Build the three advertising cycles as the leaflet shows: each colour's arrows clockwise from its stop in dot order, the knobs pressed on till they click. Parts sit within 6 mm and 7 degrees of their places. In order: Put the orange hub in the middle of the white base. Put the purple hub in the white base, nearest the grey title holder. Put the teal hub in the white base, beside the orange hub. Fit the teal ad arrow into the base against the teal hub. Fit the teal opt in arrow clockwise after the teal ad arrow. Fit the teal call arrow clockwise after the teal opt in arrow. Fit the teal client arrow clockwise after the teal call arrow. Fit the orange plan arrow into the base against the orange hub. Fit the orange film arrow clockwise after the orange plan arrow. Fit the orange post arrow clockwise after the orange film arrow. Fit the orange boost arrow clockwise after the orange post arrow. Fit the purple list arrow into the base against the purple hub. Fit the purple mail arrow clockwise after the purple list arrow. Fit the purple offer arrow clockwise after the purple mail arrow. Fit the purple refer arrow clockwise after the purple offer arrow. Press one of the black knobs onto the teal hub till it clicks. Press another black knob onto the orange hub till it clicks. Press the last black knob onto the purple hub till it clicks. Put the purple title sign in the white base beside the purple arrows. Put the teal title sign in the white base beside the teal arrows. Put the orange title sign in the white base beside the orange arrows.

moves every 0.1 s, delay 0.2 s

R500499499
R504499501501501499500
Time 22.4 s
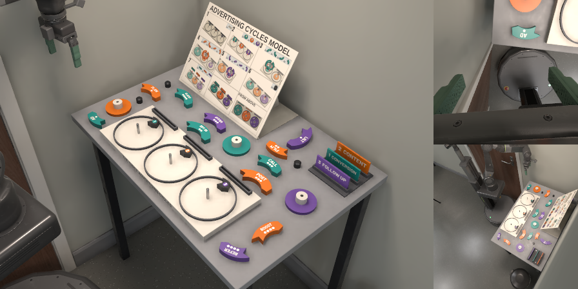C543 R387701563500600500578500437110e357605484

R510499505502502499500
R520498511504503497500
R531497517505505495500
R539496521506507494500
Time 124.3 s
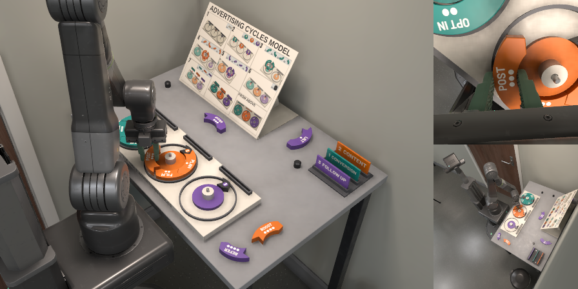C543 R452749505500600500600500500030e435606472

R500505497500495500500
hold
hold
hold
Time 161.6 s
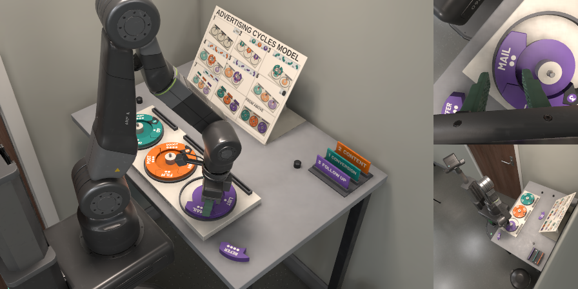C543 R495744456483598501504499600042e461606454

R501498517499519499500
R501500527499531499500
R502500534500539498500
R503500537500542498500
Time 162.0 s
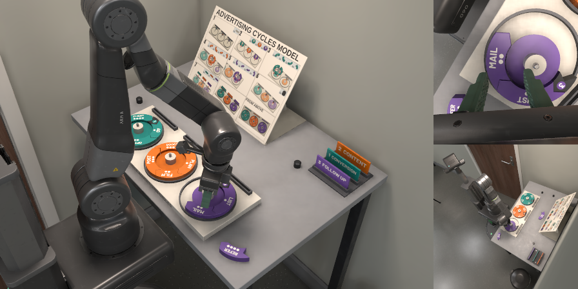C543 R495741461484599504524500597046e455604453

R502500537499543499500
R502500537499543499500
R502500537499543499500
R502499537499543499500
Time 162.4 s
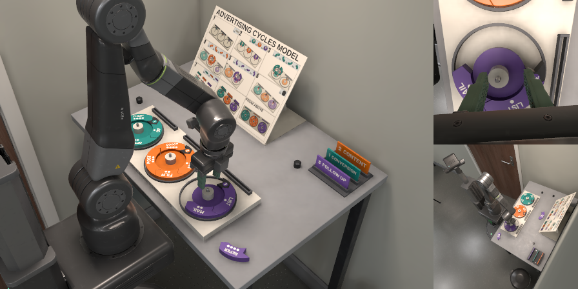C543 R496741477491599510576500565046e453605456

R503499537499544499500
R503500537499544500500
R502500537499543500500
R502500537499543501500
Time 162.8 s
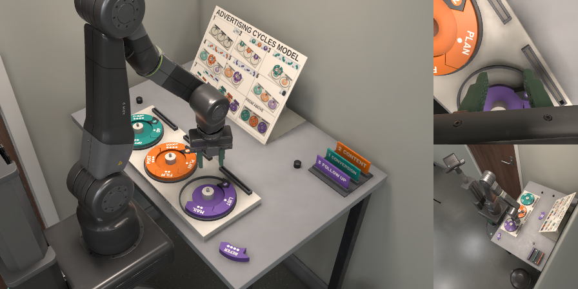C543 R497741493500599511600499507046e452605461

R502500537499544501500
R503500536499544501500
R502499536499543501500
R502499536499543501500
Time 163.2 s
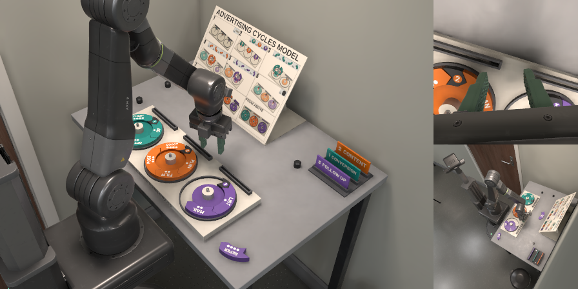C543 R498741509505600506584500446046e453607470

R502500536500543502500
R503500536500543502500
R503500536500544502500
R502500537500544502500
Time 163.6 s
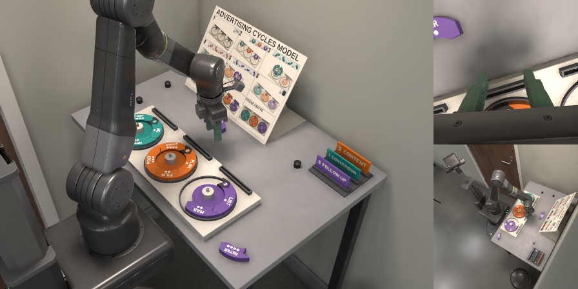C543 R500741524505600502536500407046e454611480

R502499537501543502500
R502499536501543501500
R503502535501542501500
R502508535502541502500
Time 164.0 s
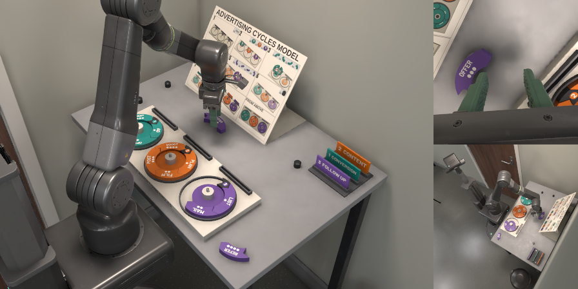C543 R501741541503600499473499404046e457616490

R502511529502535501500
R501511520501525501500
R500507511501515500500
R500503504
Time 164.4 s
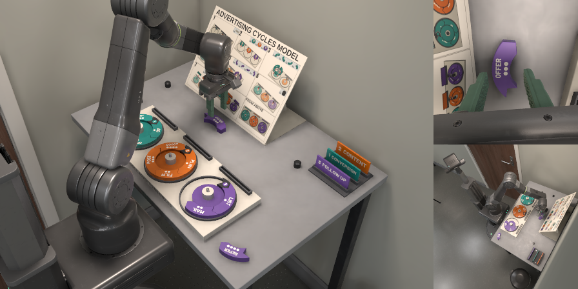C543 R502745554500600499426500432046e459622500

R500500500501501500500
hold
hold
hold
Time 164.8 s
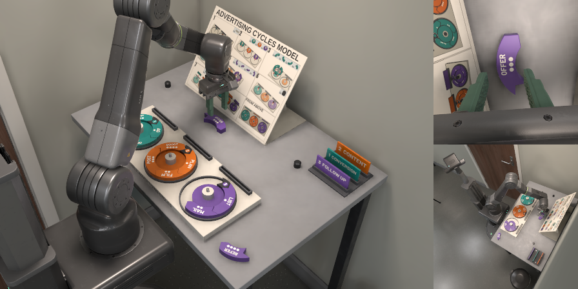C543 R502746556500600500421500439046e460624503

R500499498
R500499497
hold
R499499498
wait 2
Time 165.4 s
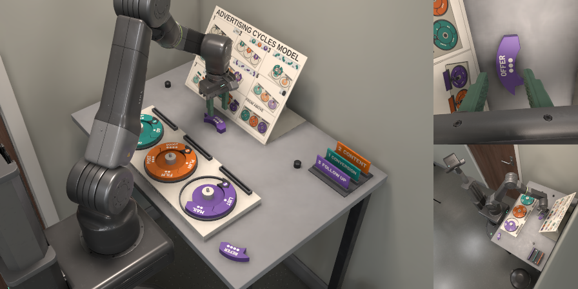C543 R502746556500600500421500439046e460624503

R500505499
R500512499
R500518499500501500500
R500519499
R500516498
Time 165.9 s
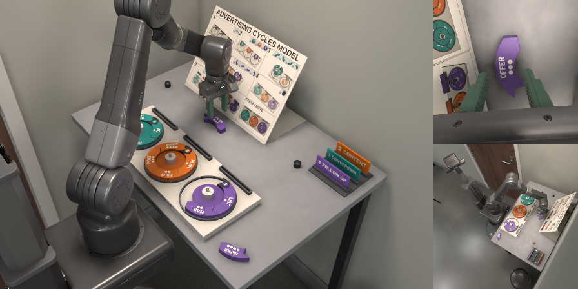C543 R502749556500600500421500439046e461625504

R500512499
R500507499
R499503499
hold
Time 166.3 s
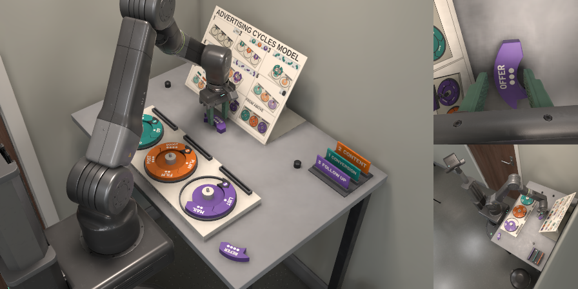C543 R502756556500600500420500440046e463628508

hold
R500499499500500500460
R500500499500500500460
R500500499500500500460
hold
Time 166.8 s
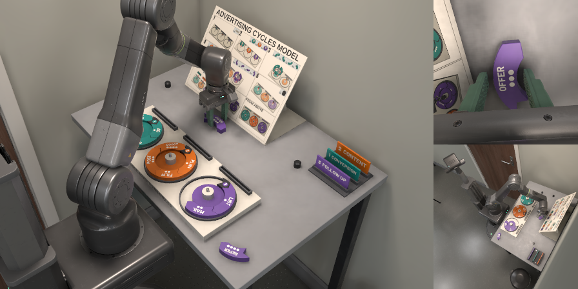C543 R502757556500600500420500440046e463629508

R500499499500500500470
hold
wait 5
R500489499
R499479497501499500500
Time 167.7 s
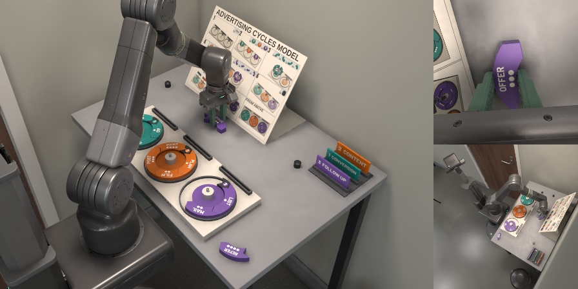C543 R502757556500600500420500440030e463629508

R498470491501494500500
R495469481500487500500
R492479468500476500500
R489492455499466500500
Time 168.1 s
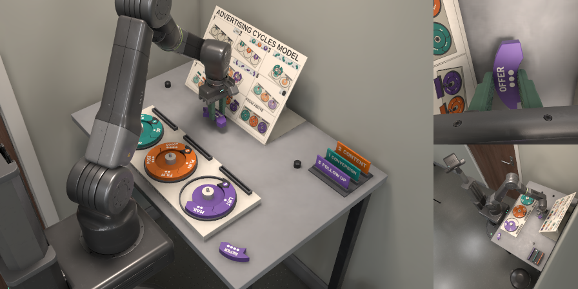C543 R501748554500600500424500435030e461625503

R487498448499461500500
R486499446500459500500
R486499446500459500500
R487500446499459500500
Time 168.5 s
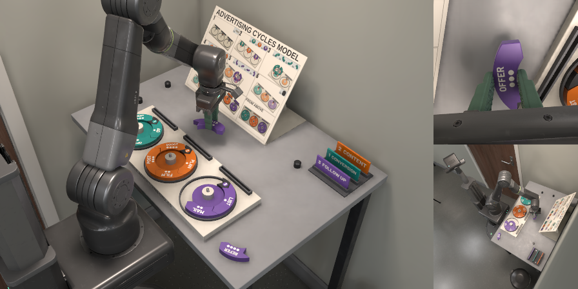C543 R496744535500600500465500406030e457616491

R486500446499459500500
R486500446499459500500
R486499446500459500500
R486499447500459500500
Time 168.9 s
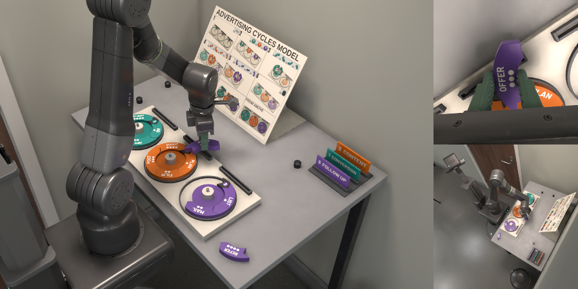C543 R491744512500600500525500403030e453610478

R487499447499459500500
R487500449499460499500
R489500456500466499500
R491500465500472500500
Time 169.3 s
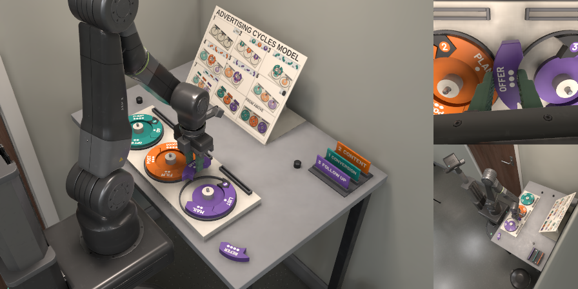C543 R485744489500600500575500434030e449605465

R494501476499481500500
R496501486499488500500
R498501494
hold
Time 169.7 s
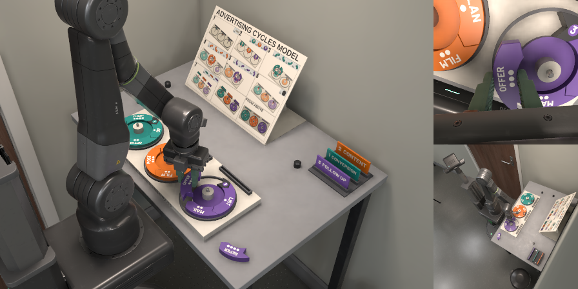C543 R482745476500600500594500465030e445603457

R500500499
hold
hold
R500501501
R500503502
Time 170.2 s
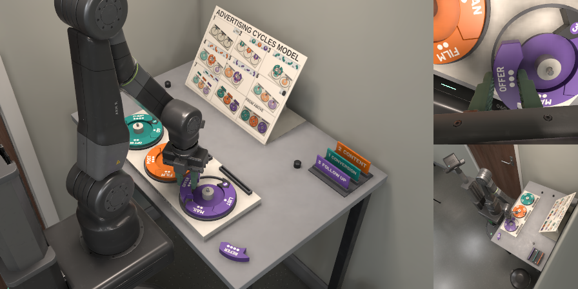C543 R481745475500600500595500468030e445603456

R500506501
R500509500
R500509500
R500507500
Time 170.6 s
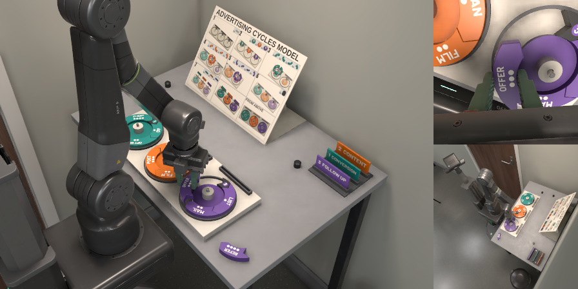C543 R481746476500600500595500468030e446604458

R500504499
R501503499500498500500
R500504498500496500500
R499505498500496500500
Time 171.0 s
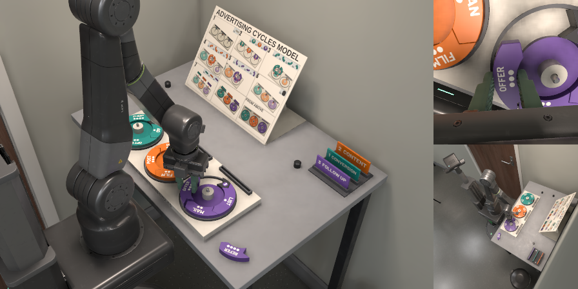C543 R482749475500600500595500468030e450605462

R499504498500497500500
R499501499
hold
hold
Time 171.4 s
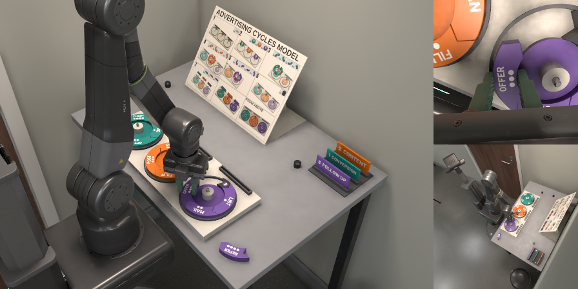C543 R481751475500600500596500473030e452606465

hold
hold
R500500501
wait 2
R500500500
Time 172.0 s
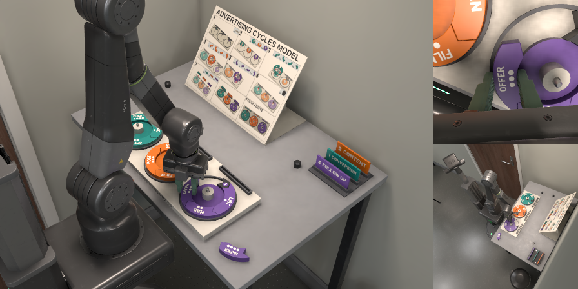C543 R481751475500600500596500473030e452606465

hold
hold
R500500500500500500512
hold
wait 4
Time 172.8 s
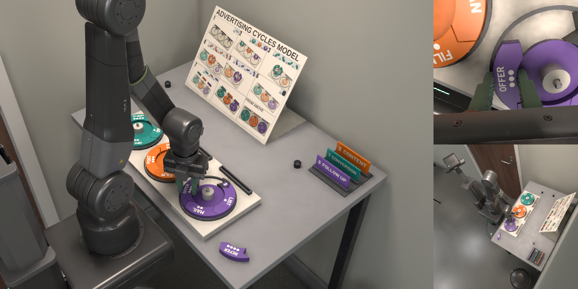C543 R481751475500600500596500473036e452606465

R499495499
R499485499
R500478500500500499504
R500476500
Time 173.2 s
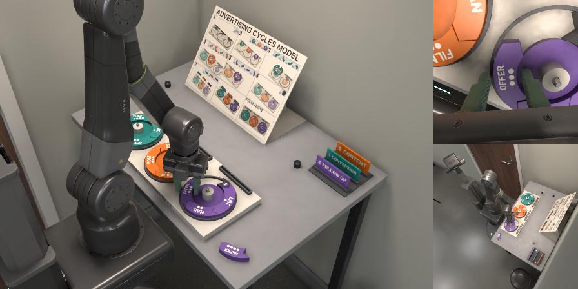C543 R481750475500600500596500473042e451605464

R502482496500497500500
R507491489500491501500
R515498479500482501500
R522501466500471500500
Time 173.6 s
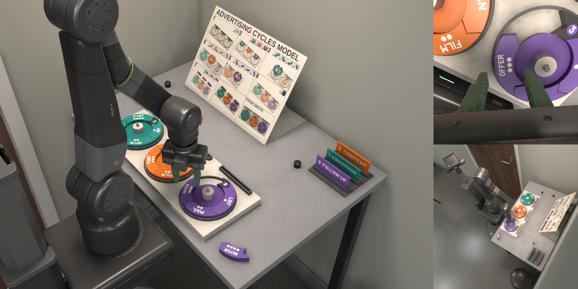C543 R482741474501600500597499476046e442603452

R527501457500463499500
R530500453499460499500
R531500452499459500500
R531500452499459500500
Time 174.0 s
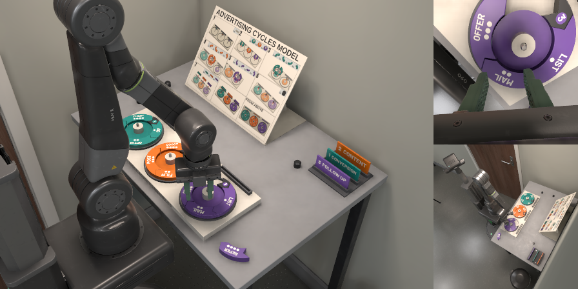C543 R492741459500600501598500520046e445603450

R530503452499459499500
R529507453499460499500
R525510460499466499500
R518511472499476499500
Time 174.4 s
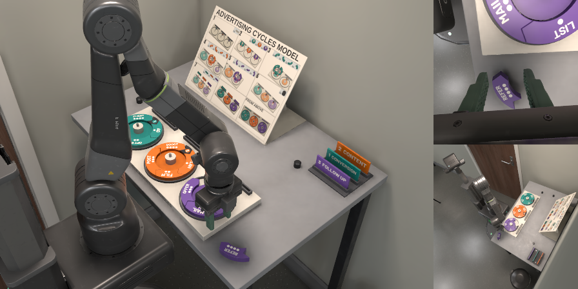C543 R504742439500600501569499572046e456604447

R510509484499486499500
hold
hold
hold
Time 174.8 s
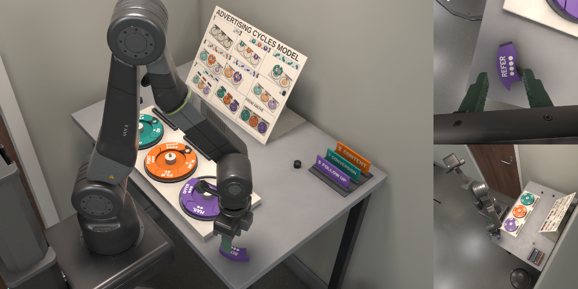C543 R511746428500600501544499590046e467607443

R500500500499500500500
R500501500
R500506501
R500512501
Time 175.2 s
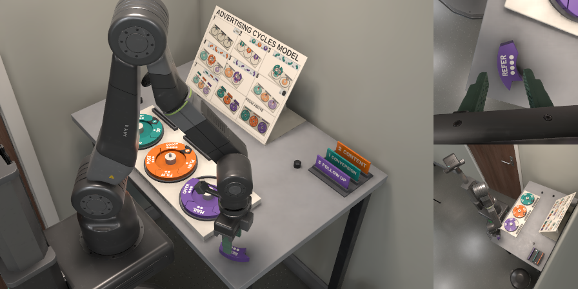C543 R511746428500600500544500590046e468607443

R500517500
R500519500
R499517500
R499512501
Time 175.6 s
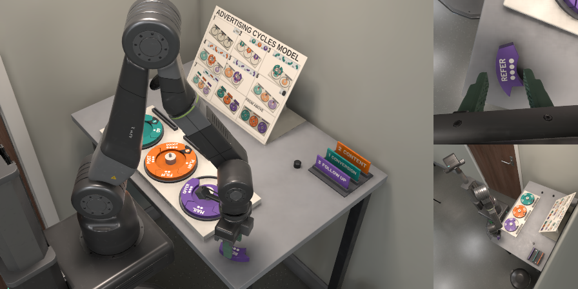C543 R512752428500600500544500590046e473609444

R500507501
hold
R500501500
R499500500500499499460
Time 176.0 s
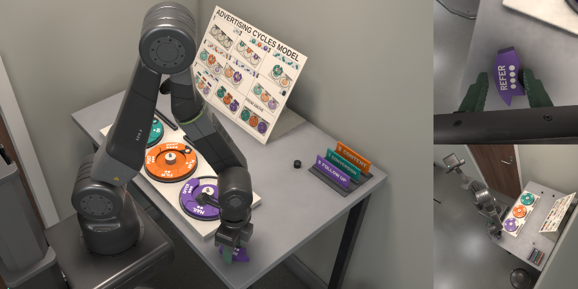C543 R512757428500600500544500590046e480612444

R499500500500499500460
R499500500500500500460
hold
R499499501500500500465
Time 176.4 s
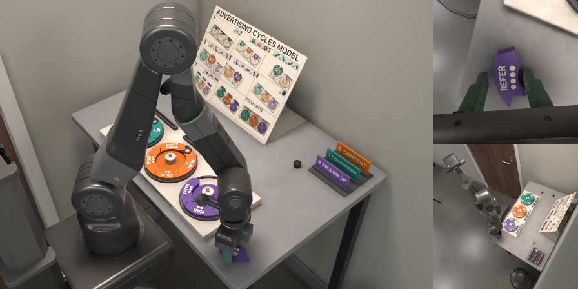C543 R512757428500600500543500590045e481613444

hold
hold
R500500500
hold
hold
